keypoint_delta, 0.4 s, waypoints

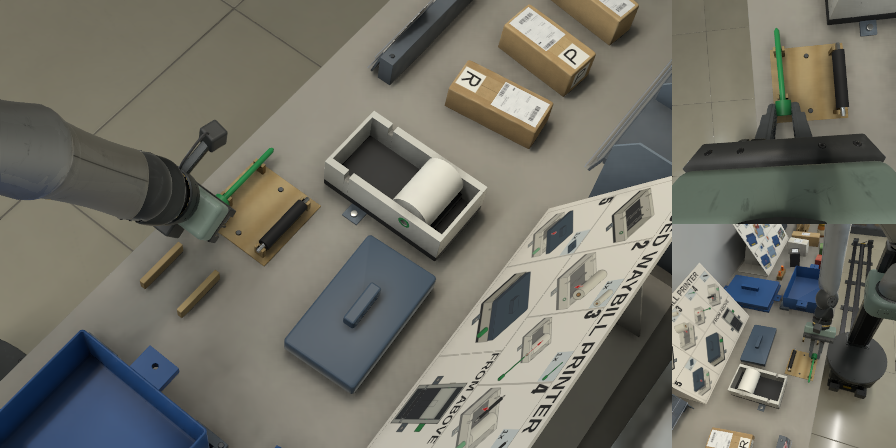R -92 1222 701, 31 87 39, 78 0 -62, 20. Base. Camera 1245, 4 87 49, 100 -5 0

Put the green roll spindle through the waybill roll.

R502479498513502484481502509
